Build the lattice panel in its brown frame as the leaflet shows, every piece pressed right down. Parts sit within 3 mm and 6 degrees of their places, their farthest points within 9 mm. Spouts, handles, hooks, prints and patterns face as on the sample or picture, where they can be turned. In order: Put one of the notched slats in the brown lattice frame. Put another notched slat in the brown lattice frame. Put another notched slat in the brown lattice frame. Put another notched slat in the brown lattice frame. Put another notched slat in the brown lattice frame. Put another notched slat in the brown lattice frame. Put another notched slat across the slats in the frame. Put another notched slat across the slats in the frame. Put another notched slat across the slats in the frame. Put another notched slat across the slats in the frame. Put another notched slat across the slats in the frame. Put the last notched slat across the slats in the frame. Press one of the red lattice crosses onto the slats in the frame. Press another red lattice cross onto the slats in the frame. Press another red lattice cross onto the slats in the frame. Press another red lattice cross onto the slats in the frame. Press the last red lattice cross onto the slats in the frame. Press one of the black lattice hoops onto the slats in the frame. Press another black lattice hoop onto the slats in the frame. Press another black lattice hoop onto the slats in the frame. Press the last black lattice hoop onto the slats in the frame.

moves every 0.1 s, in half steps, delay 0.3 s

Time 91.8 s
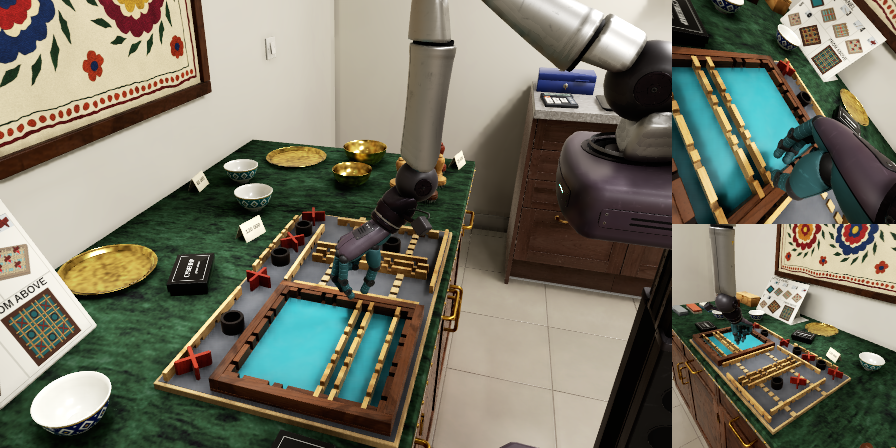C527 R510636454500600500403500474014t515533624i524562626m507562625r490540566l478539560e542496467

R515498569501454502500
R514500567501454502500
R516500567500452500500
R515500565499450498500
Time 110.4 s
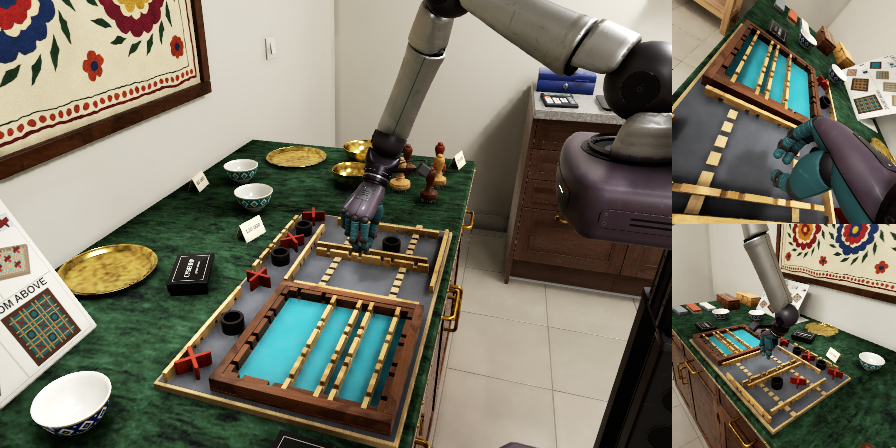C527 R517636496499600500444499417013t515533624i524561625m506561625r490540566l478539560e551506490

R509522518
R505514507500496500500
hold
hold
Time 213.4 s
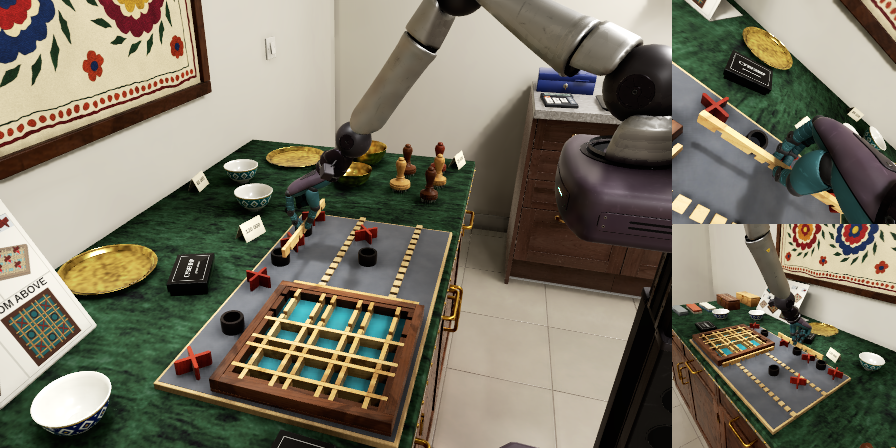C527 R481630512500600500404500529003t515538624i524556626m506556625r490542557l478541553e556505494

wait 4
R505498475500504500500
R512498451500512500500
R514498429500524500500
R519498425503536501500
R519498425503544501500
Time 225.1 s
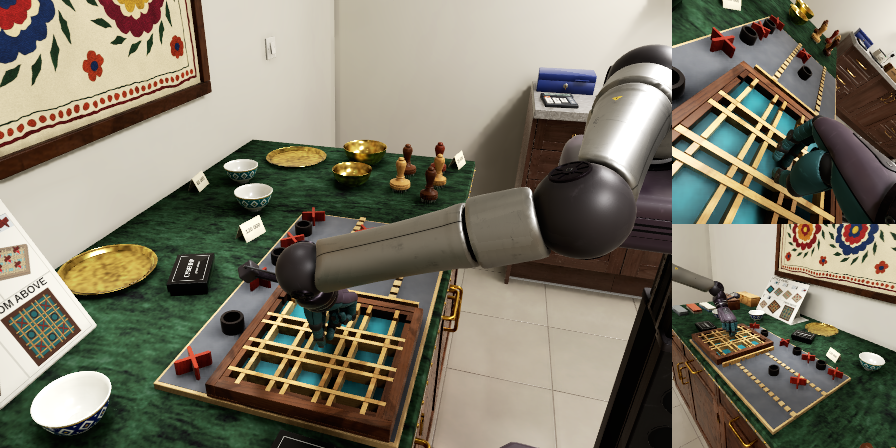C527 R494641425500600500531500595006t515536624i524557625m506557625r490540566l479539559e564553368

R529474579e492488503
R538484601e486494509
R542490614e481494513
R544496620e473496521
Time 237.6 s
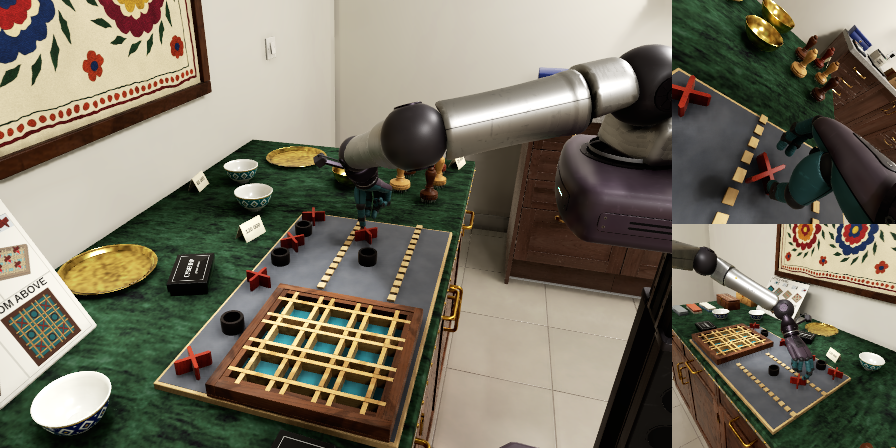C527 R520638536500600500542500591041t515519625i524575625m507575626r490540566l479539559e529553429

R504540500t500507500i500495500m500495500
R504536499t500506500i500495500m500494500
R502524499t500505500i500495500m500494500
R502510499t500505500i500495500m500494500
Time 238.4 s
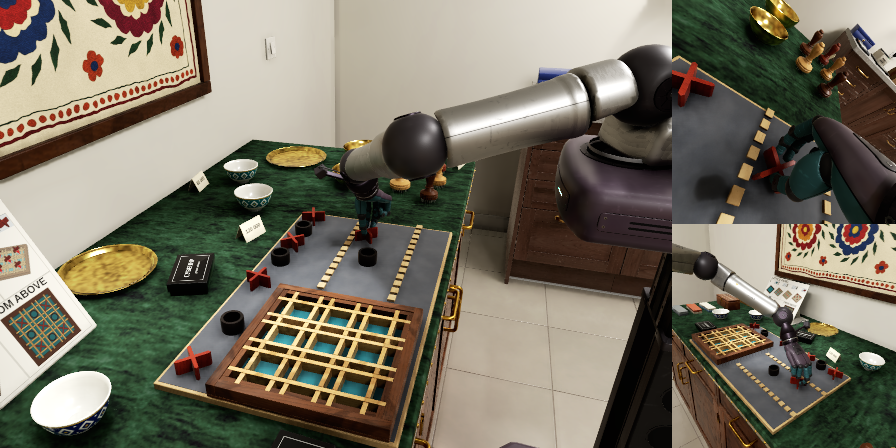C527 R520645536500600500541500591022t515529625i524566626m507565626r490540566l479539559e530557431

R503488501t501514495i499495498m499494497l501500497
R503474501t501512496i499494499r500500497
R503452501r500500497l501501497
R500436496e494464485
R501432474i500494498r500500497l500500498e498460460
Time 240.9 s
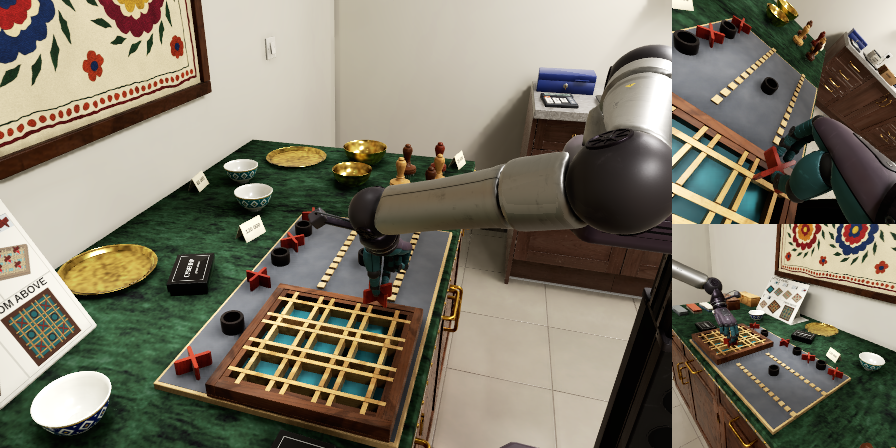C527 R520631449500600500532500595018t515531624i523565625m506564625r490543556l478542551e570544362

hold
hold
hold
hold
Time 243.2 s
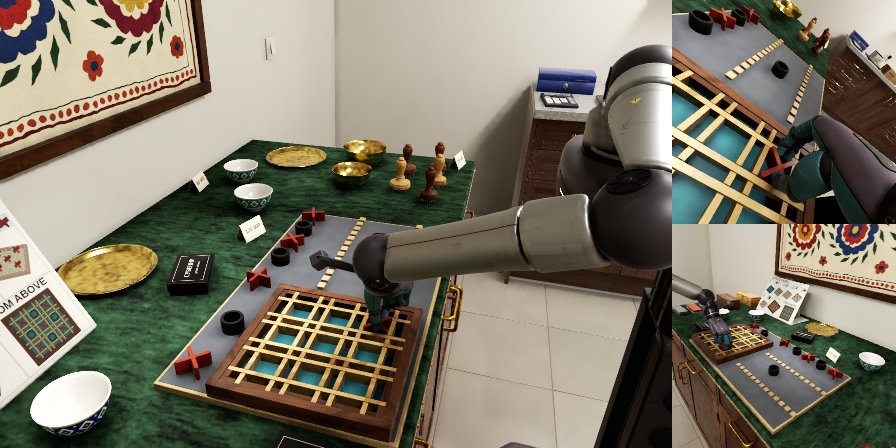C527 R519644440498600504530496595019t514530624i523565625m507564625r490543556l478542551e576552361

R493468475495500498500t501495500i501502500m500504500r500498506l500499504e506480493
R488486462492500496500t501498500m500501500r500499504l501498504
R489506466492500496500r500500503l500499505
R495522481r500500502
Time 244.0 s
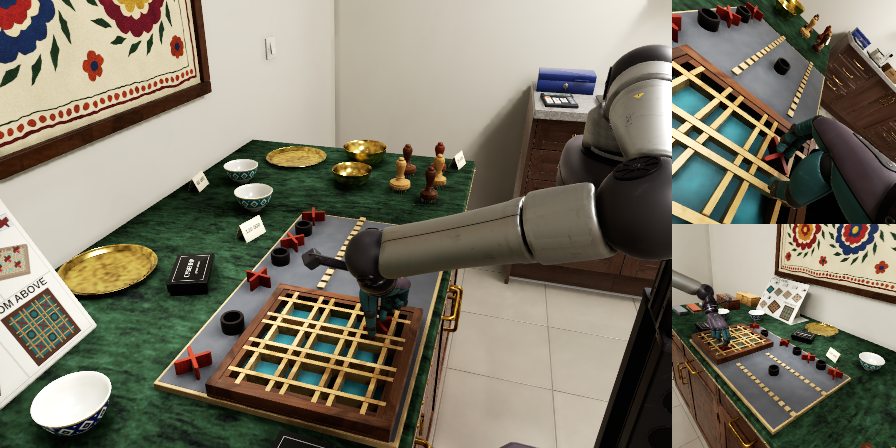C527 R517641434500600501530499595033t515523624i524571625m507571625r490540562l478539559e576549360

R501510497r500500502
R501494497i500503502m500503502
R501484497i500503502m500503502
R502476499m500503501
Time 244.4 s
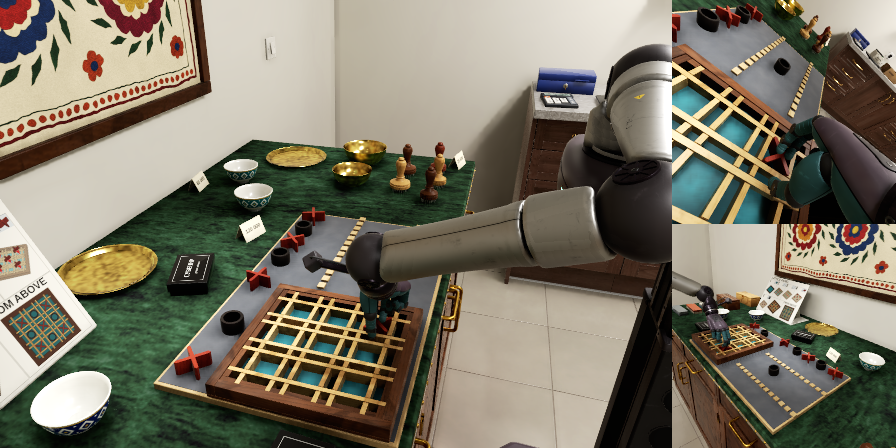C527 R517642434500600502530498595031t515523624i524569624m506569624r490540565l479539560e576550360

R503476503m500501500
Ri500499499m500499499
R503494501
hold
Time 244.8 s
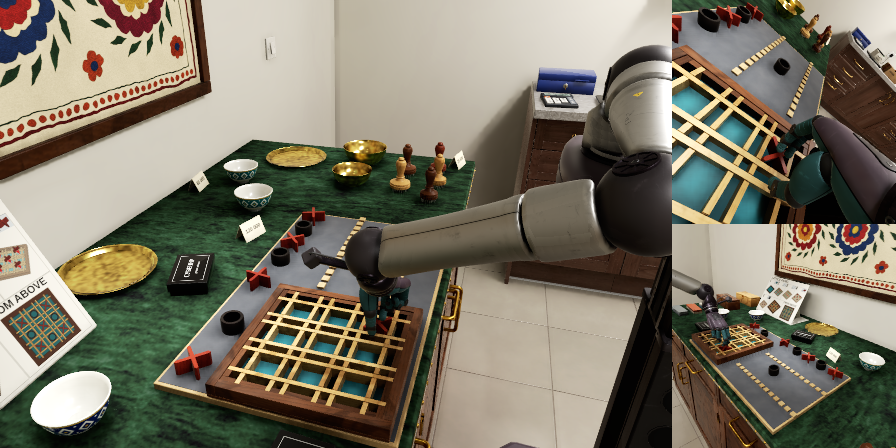C527 R517639434500600500530500595034t515523624i524572626m506572626r490540566l479539560e576548360

hold
R495488517500498500500t500496500i500504500m500504500e496500501
R487478535500494500500e484498508
R474476561500486500500e470496516
R463482580500476500500
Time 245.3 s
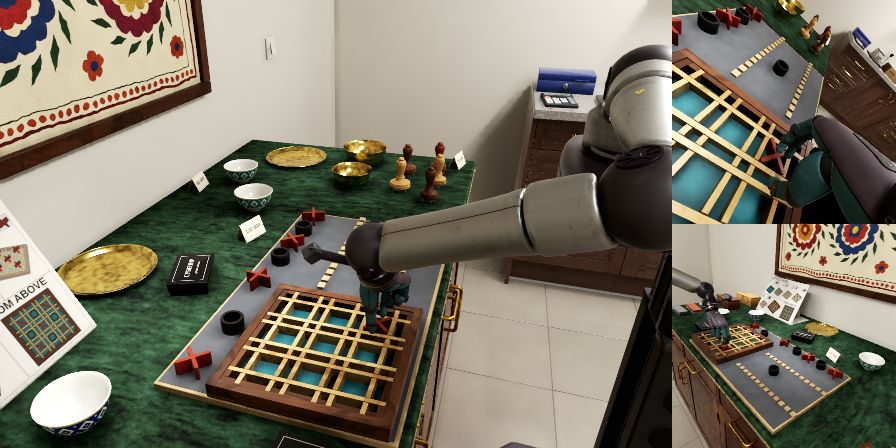C527 R517638434500600500530500595033t515523624i524571625m506571625r490540566l479539560e576546360

R459490590500466500500
R459494592501458502500
R461496589501454502500
R461498589501452502500
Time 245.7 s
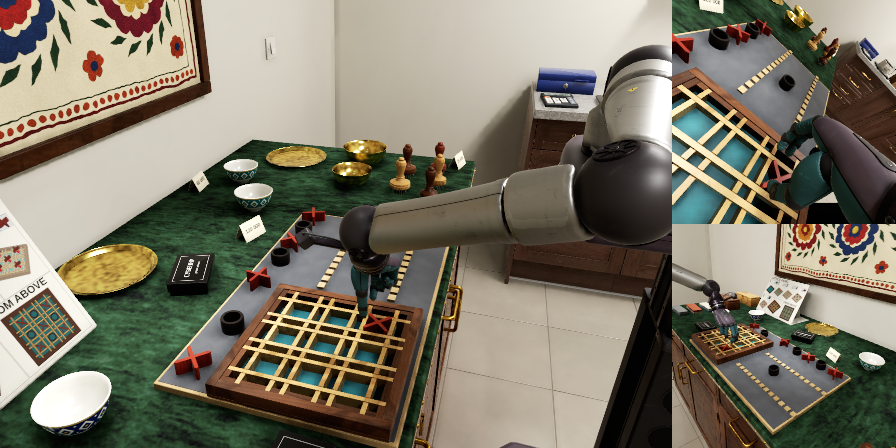C527 R512635444500600500521500598041t515519624i524575625m506575625r490540566l479539560e571546362

R461498589500452500500e428464559
R461498589500454500500
R461498589501454502500
R462500587501454502500
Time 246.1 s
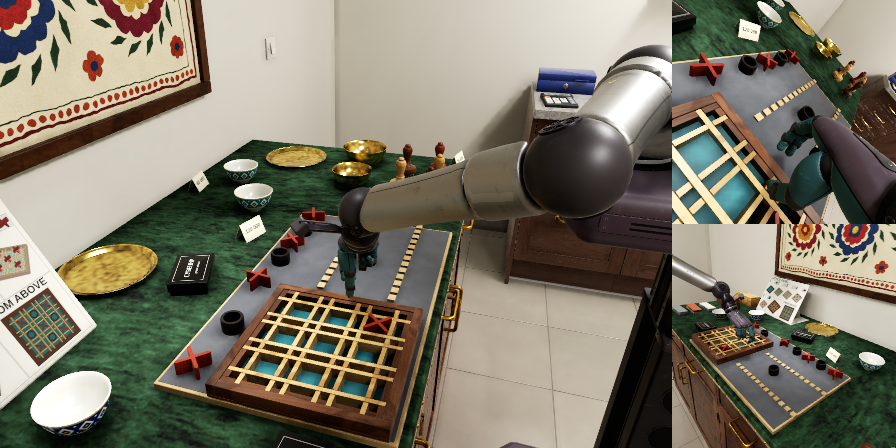C527 R506634457500600500498500600041t515519624i524575625m506575625r490540566l479539560e560542369

R464500582501456502500
R471500577500460500500
R470496575500462500500e438358747
R466494576501460502500e466382764
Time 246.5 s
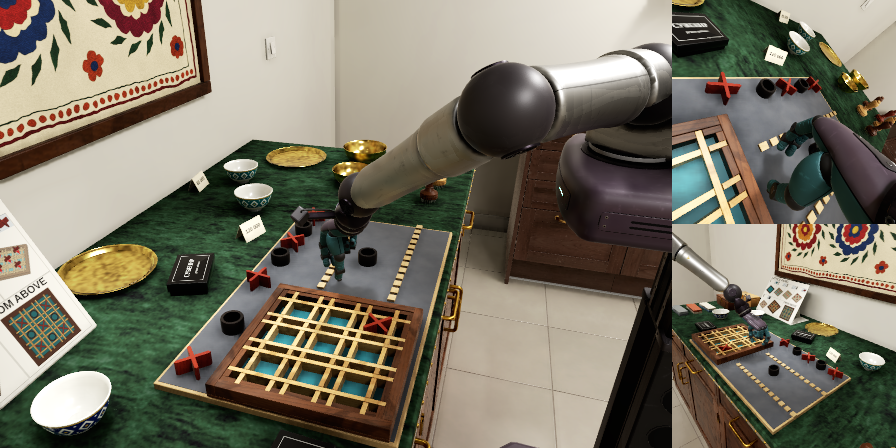C527 R498635473501600499468501595041t515519624i524575625m506575625r490540566l479539560e546531384

R460490581501456504500
R455490585501452504500
R455494587499452503500
R458496588499452503500
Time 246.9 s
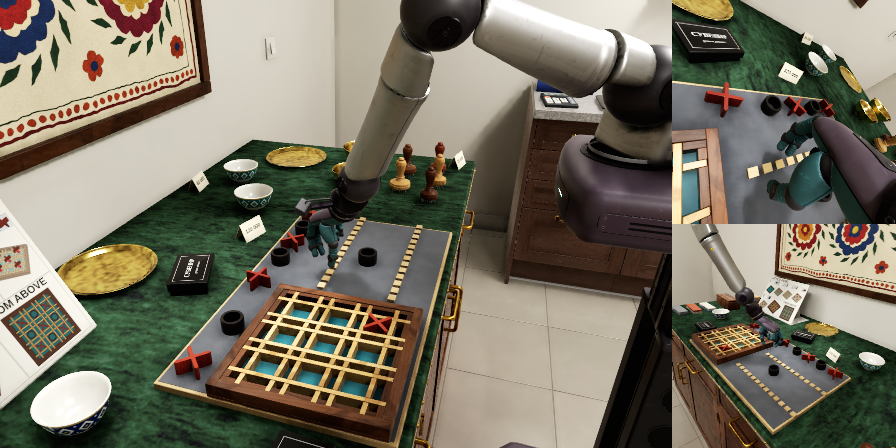C527 R494636484502600499450502587041t515519624i524575625m506575625r490540566l479539560e533509421

R461500589499454503500
R461500591499452503500
R463502590500454500500
R463504590500456500500
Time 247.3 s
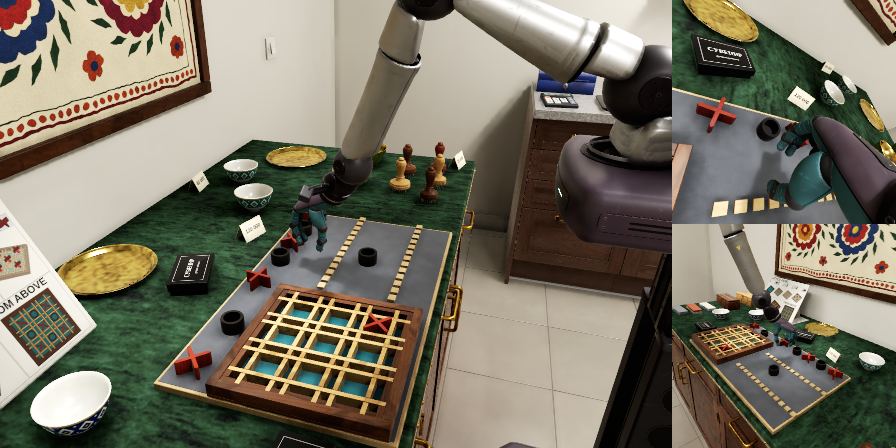C527 R485634500500600500426500567041t515519624i524575625m506575625r490540566l479539560e537503457

R464506588500462500500
R468512580498472501500
R476518567498482501500
R484524544
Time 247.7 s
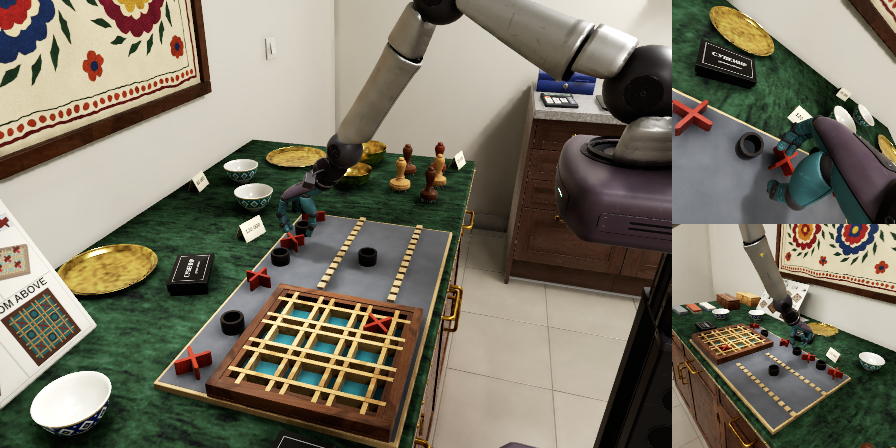C527 R477634515500600500411500546041t515519624i524575625m506575625r490540566l479539560e546507483

R494522524500496500500
R499514509
hold
hold
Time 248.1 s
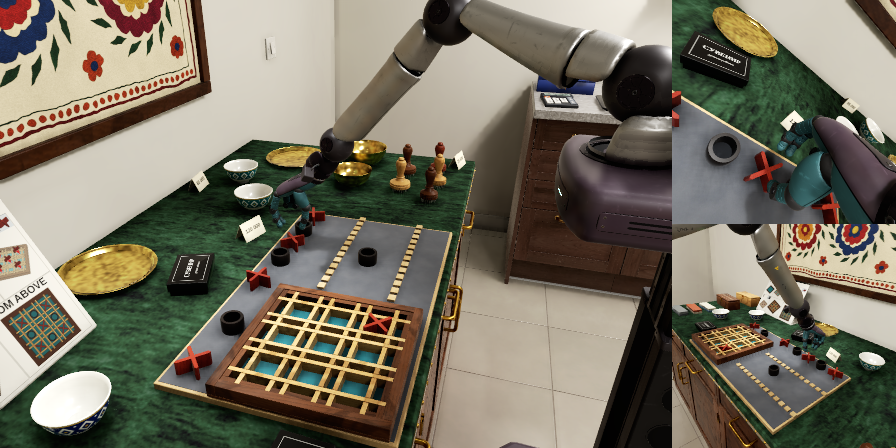C527 R473637526500600500407500536041t515519624i524575625m506575625r490540566l479539560e553518497

hold
hold
hold
R501500497
R500500496
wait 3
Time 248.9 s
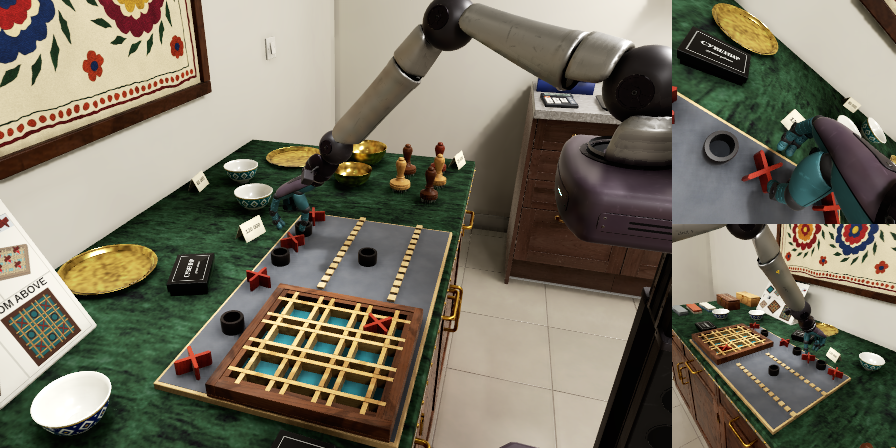C527 R473639527500600500407500536041t515519624i524575625m506575625r490540566l479539560e554520498

R500514496t500504500i500497500m500497500
R500528494500498500500t500505500i500496500m500495500
R500538494i500496500
R501534497t500504500i500496500m500495500
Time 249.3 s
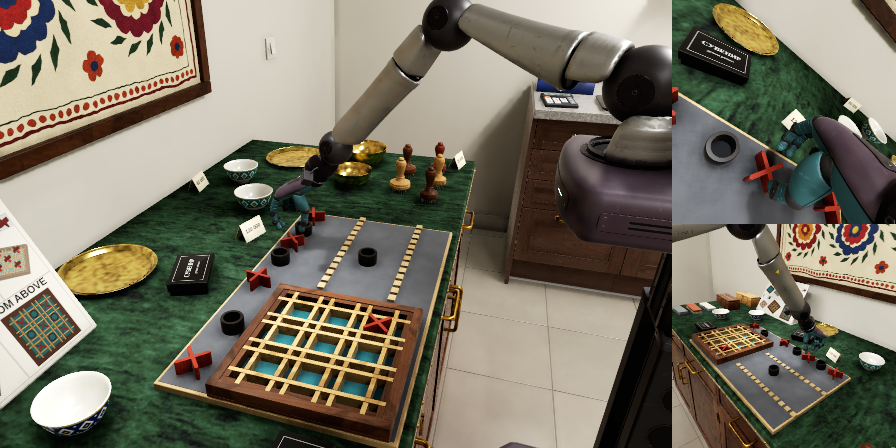C527 R473639526500600500407500536041t515519624i524575625m506575625r490540566l479539560e553520497

R502522499t500503500i500496500m500496500
Rt500503500i500496500m500496500
Rt500503500i500496500m500495500
Rt500503500i500496500
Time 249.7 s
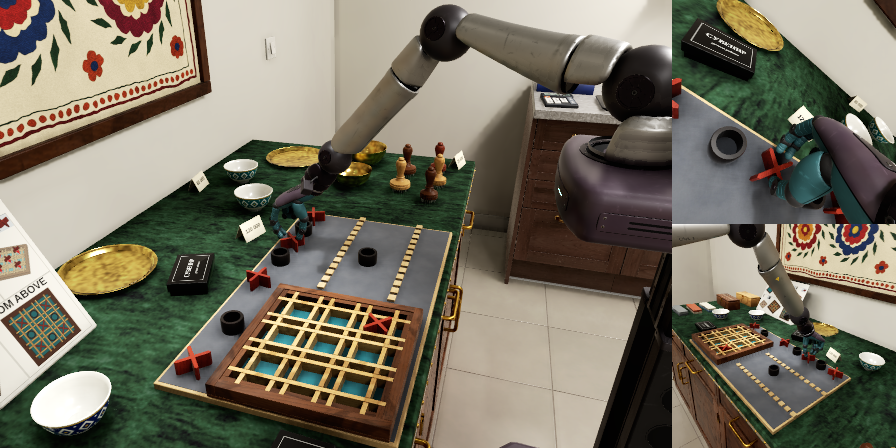C527 R472645526500600500406500535030t515525624i524570625m506569625r490540566l479539560e553525498

Rt500503500i500496500m500495500
R502496499t500499500i500496500m500498500
R502486499t500506499i500498500m500498499l500500499
R502474499t501514496i499496498m500495497r500500497l500500497
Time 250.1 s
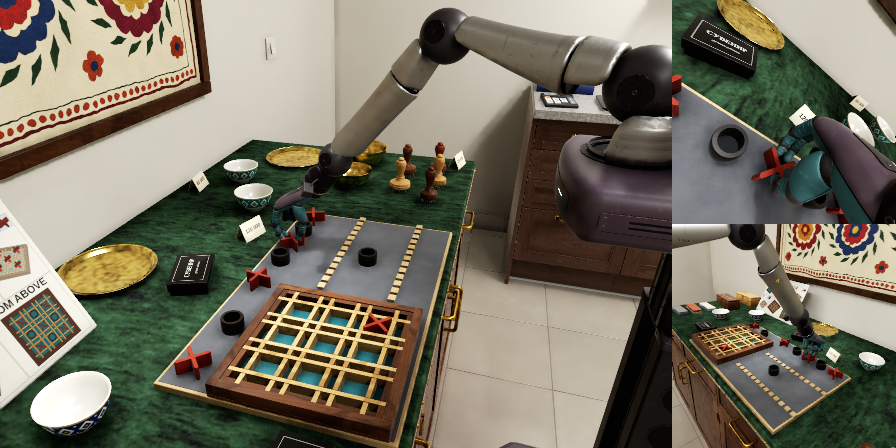C527 R472645526500600500406500535023t515527624i524565625m506564625r490540566l479539560e553526498

R502452499t502522493i499493497m499492496l501500497
R502436495t502519494
R508432476i499491498m499491497r500500497l501501497
R513438448
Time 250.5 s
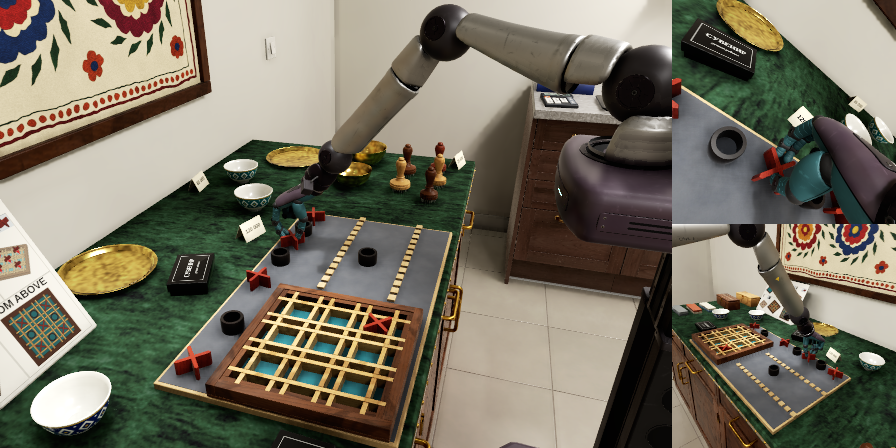C527 R472643526500600500406500535019t515529624i523564625m507563625r490540564l479539558e553525498

R520456416r500500497
R525472390r500500497l500500498
R528486374
R530494367500498500500r499501497l500500498
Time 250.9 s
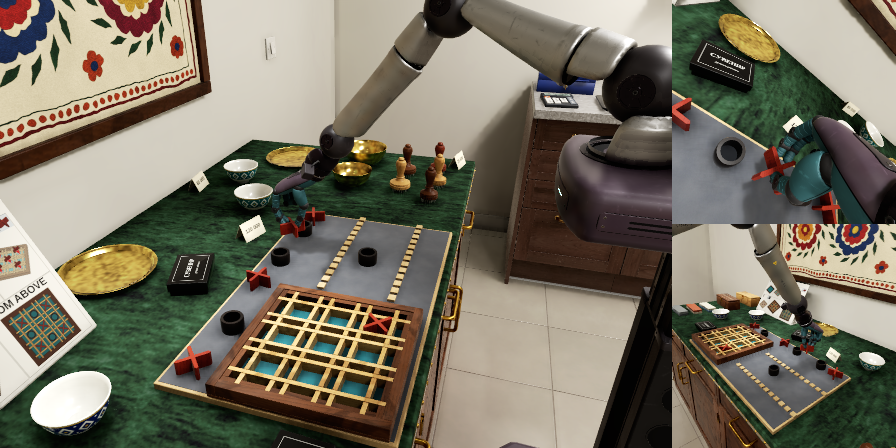C527 R473633521500600500406500535018t515530624i523563625m506562625r491540561l479540555e553514495

R530498367
R532500367
R530498367499498498500r500501499l500501499
R532498367
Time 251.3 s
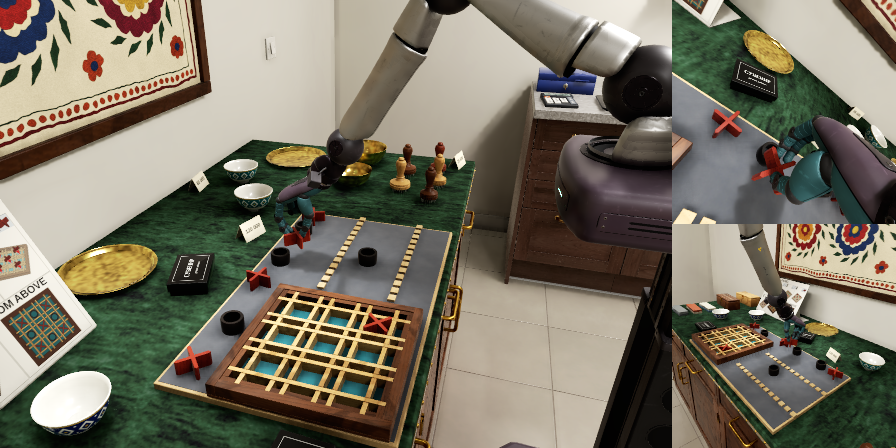C527 R477630503500600500406500535018t515530624i523563625m506562625r491540558l479540553e549503484

R530498367500498500500e474480412
R532500367500498500500t501518494r500501499l500501499
R532500369500498500500
R532500369
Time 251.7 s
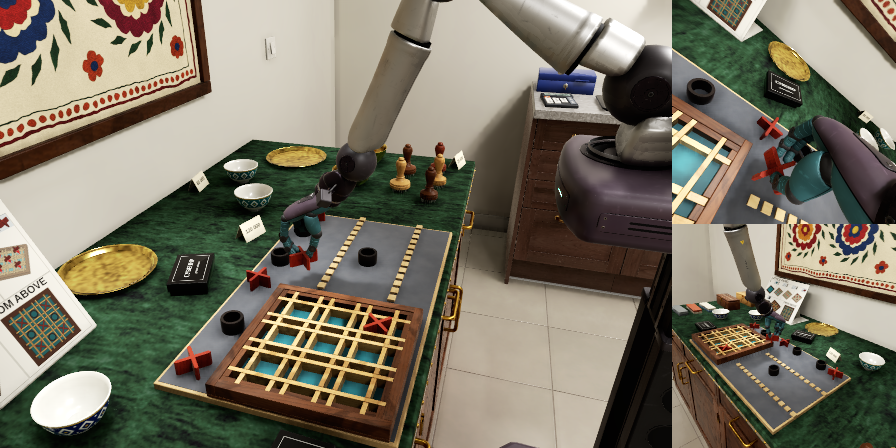C527 R482630481500600500406500534018t515530624i523563625m506562625r490541557l479541552e543497469

R530498369500498500500
R530498369
R529502376500498500500
R527508388
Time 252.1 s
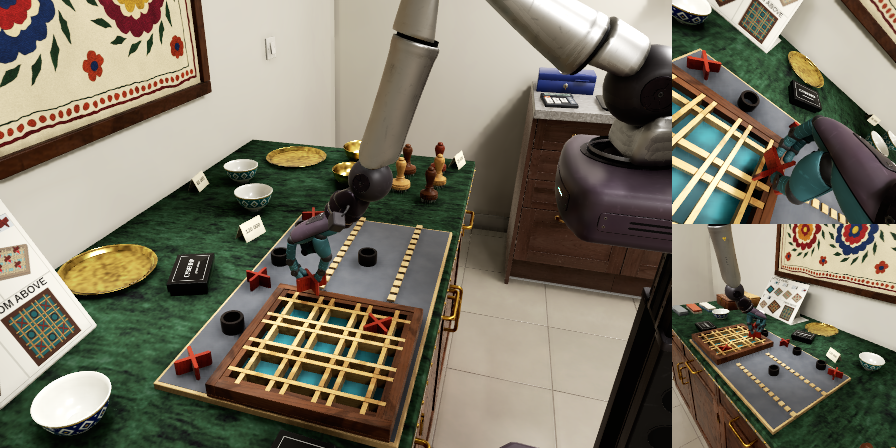C527 R487630458500600500405500533018t515530624i523563625m506562625r490542556l478542551e540494453

R524518408
R519528431
R512530457
R506528476
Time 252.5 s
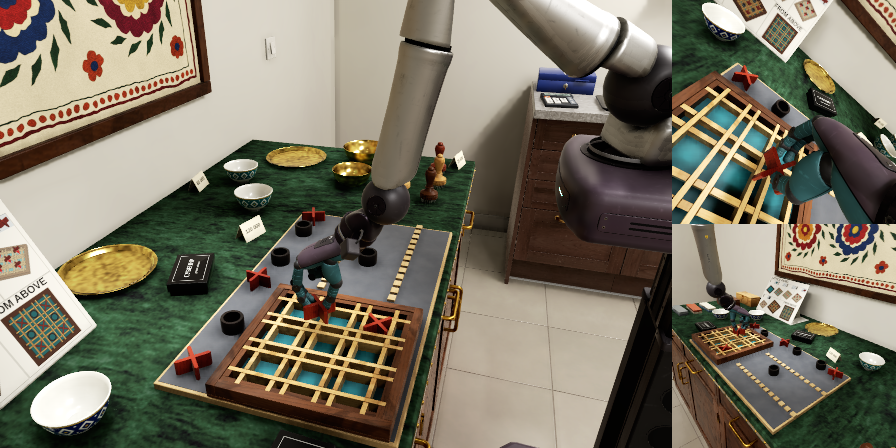C527 R491631437500600500405500532018t515530624i523563625m506562625r490542556l478542551e539494436

R505518490
hold
R503502501
hold
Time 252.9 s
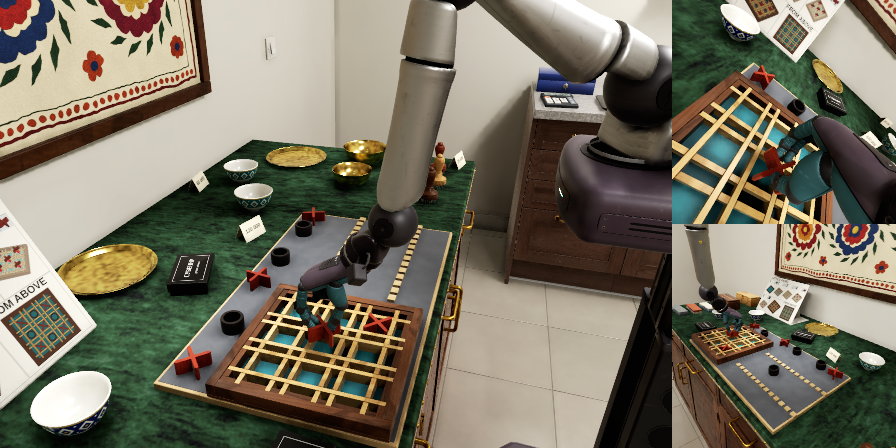C527 R493636427500600500405500532018t515530624i523563625m506562625r490542556l478542551e537498428

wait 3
R501498504
R502498506
Rt501517495r499501500
hold
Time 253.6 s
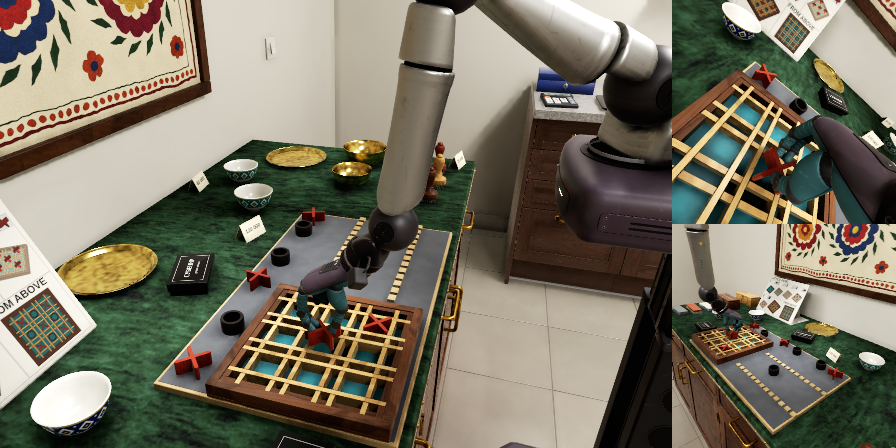C527 R493637427500600500405500532018t515530624i523563625m506562625r490542556l478542551e536499428

hold
hold
R503502501494496502500
R503506501489494504500
R503510501487496505500
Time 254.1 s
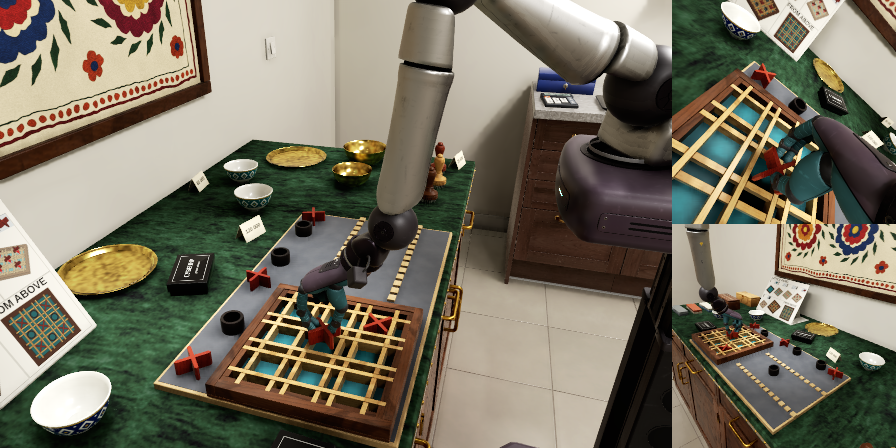C527 R493637427500600500405500532018t515530624i523563625m506562625r489543556l478542551e536499429

R503512501
R504516499
R504522499
R502526499
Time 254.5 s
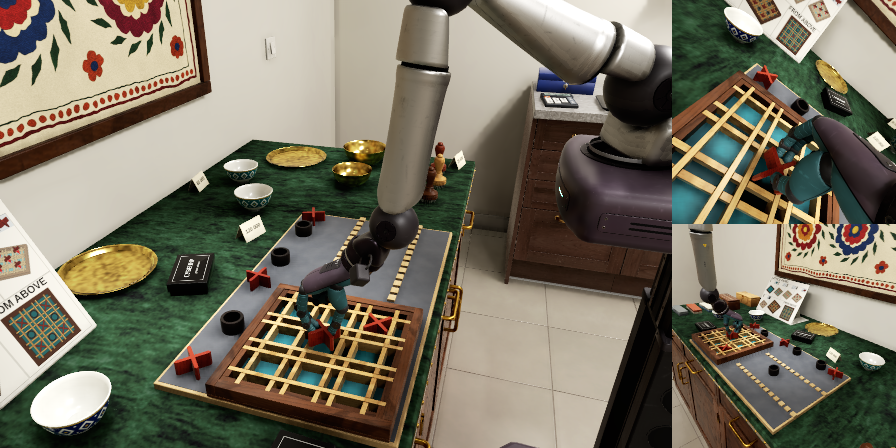C527 R493638427498600496404500530018t515530624i523563625m506562625r489543556l478542551e535500434

R503528501
R504524500500498500500
hold
hold
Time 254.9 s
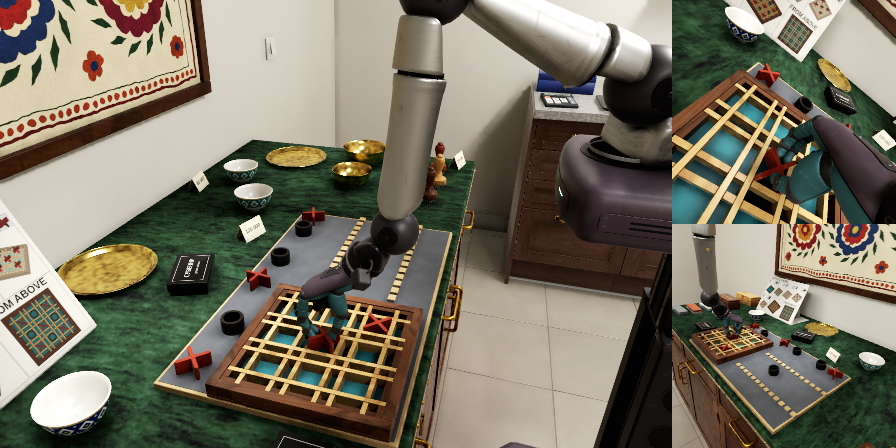C527 R493641427498600494405499530018t515530624i523563625m506562625r489543556l478542551e534503436

hold
hold
R503500501t501509498i500496499m500496499
R503498501t500499500i500499500m500499500
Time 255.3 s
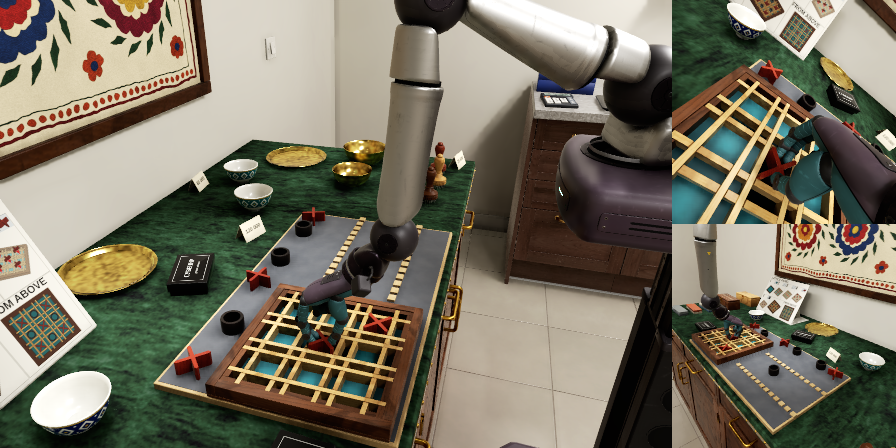C527 R493644427497600494404499529018t515530624i523563625m506562625r489543556l478542551e533506437

R503494501t500498500i500502500m500502500
R504490500t500496500i500505500m500504500
R508474499t500495500i500507500m500508500r500499502l500499501
R514462497502500499500t500494500i501507500m500508500r500499504l501497503
R531468491508500497500t500497500i501504500m500505500l501498505
R545486488511500496500i501501500m500501500r500499506
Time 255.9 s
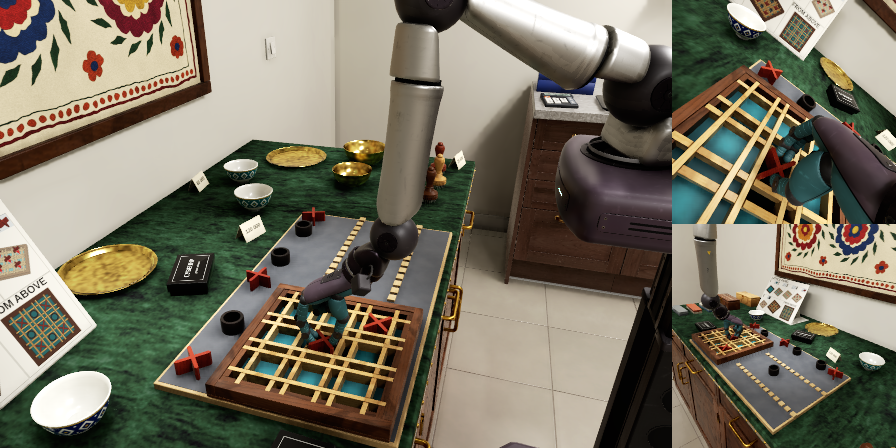C527 R493643427498600494404500529024t515526624i523566625m507565625r489543556l478542551e533505437

R541508489511500496500l500500502
R526522495r500499504l500500502
R511532500r500499503
R503532503r500500502l501500502
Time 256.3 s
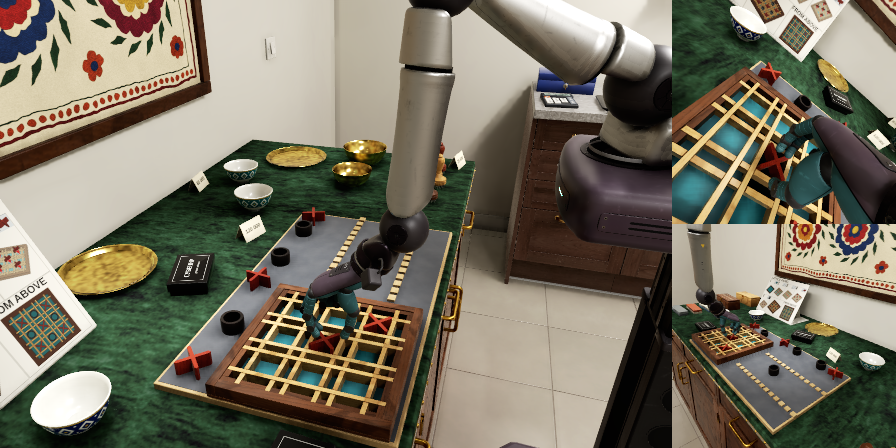C527 R498639426499600498404500529034t515522624i524571625m507571625r490541562l479539556e536500432

R503524501m500501501l501500502
Rr500500501
R507504502i499505501m500504503l500500502
R507490502i499506501m500504504
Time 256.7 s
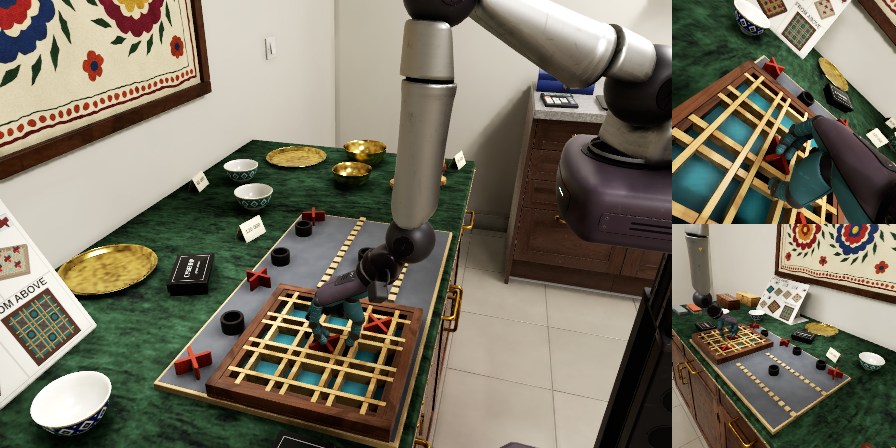C527 R499642425499600500404499529030t515522624i524567624m506568623r490540565l478539558e534503429

R507478502i499506501m500505504
R505472502i500505501m500504503
R503476503i500502500m500502501
R503484501i501499500m500499499
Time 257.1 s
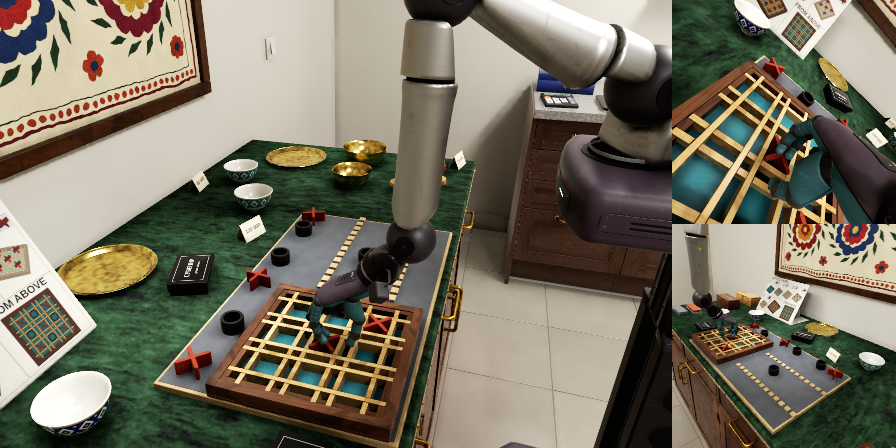C527 R500642425499600500404499529032t515522624i523569625m506569624r490540566l478539559e535503429

Ri500498500m500498499
Rm500498499
hold
Ri500499500
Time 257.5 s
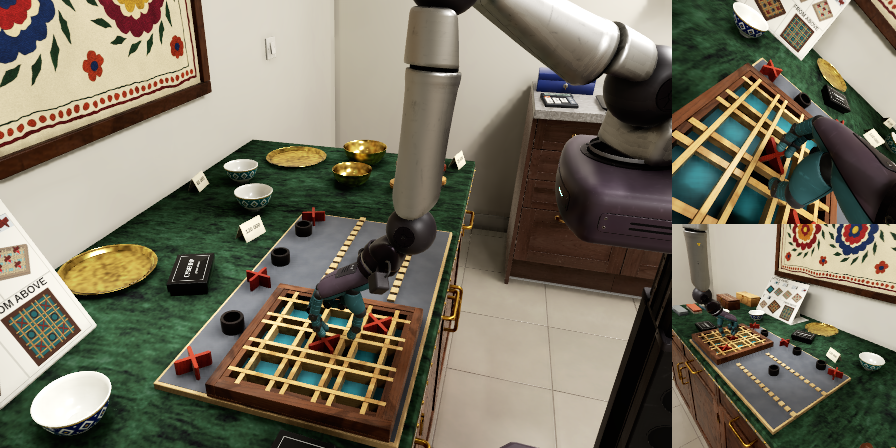C527 R500638425500600500404500529035t515522624i523573625m506573626r490540566l478539560e536499429

R502492510t500496501i500503500m500504500
R499482526
R497476555500502500500
R493478586500504500500
R490486612500508500500
R488492628498512501500
